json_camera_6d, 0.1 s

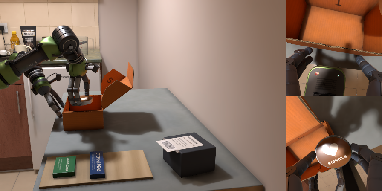R -232 10 1146, 5 96 27, -24 27 -93, 77, tips 0 -50 145, 12 44 147, -12 45 146. L -341 58 1242, 50 81 30, 22 22 -95, 100, tips 0 59 145, 12 -58 146, -12 -58 147. Base. Camera 444, 0 -96 -27
{"right": {"position": [-0.232, 0.010, 1.146], "rotation": [0.971, 0.017, -0.240, -0.235, 0.269, -0.934], "gripper": 0.077, "thumb": [0.000, -0.050, 0.145], "index": [0.012, 0.044, 0.147], "middle": [-0.012, 0.045, 0.146]}, "left": {"position": [-0.341, 0.058, 1.242], "rotation": [0.840, -0.538, 0.069, 0.219, 0.220, -0.951], "gripper": 0.100, "thumb": [0.000, 0.059, 0.145], "index": [0.012, -0.058, 0.146], "middle": [-0.012, -0.058, 0.147]}, "base": [0.000, 0.000, 0.000]}

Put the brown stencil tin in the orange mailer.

{"right": {"position": [-0.238, -0.006, 1.216], "rotation": [0.971, 0.018, -0.239, -0.234, 0.277, -0.932], "gripper": 0.063, "thumb": [0.000, -0.039, 0.145], "index": [0.012, 0.035, 0.146], "middle": [-0.012, 0.036, 0.146]}, "left": {"position": [-0.341, 0.058, 1.242], "rotation": [0.840, -0.538, 0.069, 0.219, 0.220, -0.951], "gripper": 0.100, "thumb": [0.000, 0.060, 0.145], "index": [0.012, -0.058, 0.146], "middle": [-0.012, -0.058, 0.147]}, "base": [0.000, 0.000, 0.000]}
